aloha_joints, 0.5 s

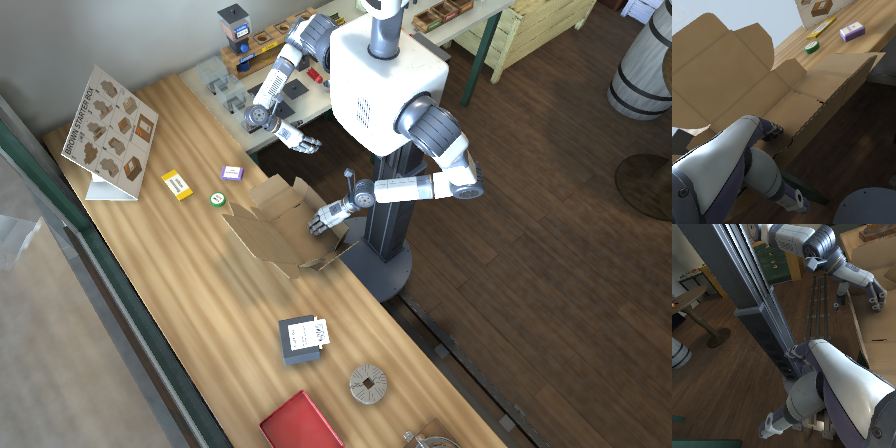R joints -34 48 -5 110 83 -98 -52, 74 -301 917, -79 -7 -61, 4 98 -17, 96, tips 15 -13 123, 21 106 124, 4 106 125, -12 107 122, -28 101 104. L joints -33 11 -38 109 -27 -35 32, 230 -6 816, 4 -15 -99, -94 34 -9, 96, tips 16 12 123, 21 -106 124, 4 -106 125, -13 -107 122, -28 -105 102. Torso joints 882. Base. Camera 759 661 2244, -33 -39 -86, -77 63 2
[-0.575, 0.189, -0.667, 1.894, -0.476, -0.614, 0.553, 1.00, 0.016, 0.012, 0.123, 0.021, -0.106, 0.124, 0.004, -0.106, 0.125, -0.013, -0.107, 0.122, -0.028, -0.105, 0.102, -0.593, 0.839, -0.096, 1.912, 1.451, -1.703, -0.913, 1.00, 0.015, -0.013, 0.123, 0.021, 0.106, 0.124, 0.004, 0.106, 0.125, -0.012, 0.107, 0.122, -0.028, 0.101, 0.104, 0.882, 0.000, 0.000, 0.000]

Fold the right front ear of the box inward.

[-0.566, 0.179, -0.652, 1.827, -0.488, -0.560, 0.571, 1.00, 0.015, 0.009, 0.124, 0.021, -0.103, 0.125, 0.004, -0.103, 0.125, -0.013, -0.105, 0.122, -0.028, -0.103, 0.103, -0.584, 0.837, -0.099, 1.907, 1.451, -1.708, -0.910, 1.00, 0.015, -0.013, 0.122, 0.021, 0.106, 0.124, 0.004, 0.106, 0.126, -0.012, 0.107, 0.122, -0.029, 0.104, 0.102, 0.881, 0.000, 0.000, 0.000]
